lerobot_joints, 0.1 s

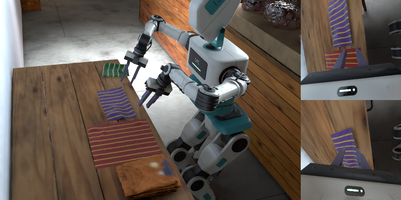R joints 105 66 -98 129 -101 75 -1, 451 -239 891, 40 9 -91, -84 43 -33, 45. L joints 104 36 -96 126 -103 66 0, 430 28 900, 38 -32 -87, -92 1 -40, 36. Torso joints 262. Base. Camera 929 1431 1864, -30 -79 -53, -95 32 6
{"right_j1.pos": 104.8, "right_j2.pos": 66.4, "right_j3.pos": -98.1, "right_j4.pos": 128.7, "right_j5.pos": -101.1, "right_j6.pos": 75.0, "right_j7.pos": -1.2, "right_grip.pos": 35, "left_j1.pos": 103.5, "left_j2.pos": 36.4, "left_j3.pos": -96.0, "left_j4.pos": 125.6, "left_j5.pos": -103.4, "left_j6.pos": 66.3, "left_j7.pos": -0.2, "left_grip.pos": 28, "t1.pos": 262.3, "forward.pos": 0.0, "left.pos": 0.0, "turn_left.pos": 0.0}

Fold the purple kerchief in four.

{"right_j1.pos": 104.9, "right_j2.pos": 60.2, "right_j3.pos": -96.9, "right_j4.pos": 123.1, "right_j5.pos": -97.2, "right_j6.pos": 77.2, "right_j7.pos": 3.6, "right_grip.pos": 35, "left_j1.pos": 104.6, "left_j2.pos": 38.1, "left_j3.pos": -94.8, "left_j4.pos": 122.2, "left_j5.pos": -96.4, "left_j6.pos": 67.6, "left_j7.pos": -6.6, "left_grip.pos": 28, "t1.pos": 262.2, "forward.pos": 0.0, "left.pos": 0.0, "turn_left.pos": 0.0}
